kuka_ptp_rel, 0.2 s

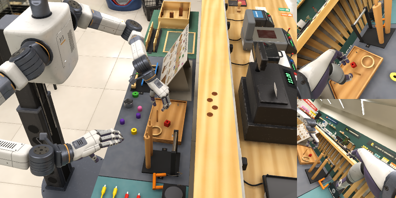R joints 114 120 -121 113 151 -43 -82, 399 -421 1112, 49 42 -77, 59 49 64, 96, tips 15 -12 123, 21 106 124, 4 106 125, -13 107 122, -28 104 102. L joints 58 31 -81 106 33 -66 52, 524 22 929, 0 1 -100, -89 45 0, 37, tips 15 -21 124, 24 -73 125, 6 -73 125, -10 -40 66, -21 -39 60. Torso joints 793. Camera 659 -1074 1887, -13 76 -64, 99 15 -2

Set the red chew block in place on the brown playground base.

L: PTP_REL {A1 3.76, A2 1.33, A3 -2.71, A4 -3.40, A5 11.17, A6 9.35, A7 -15.61}
L: GRIP(37.1)
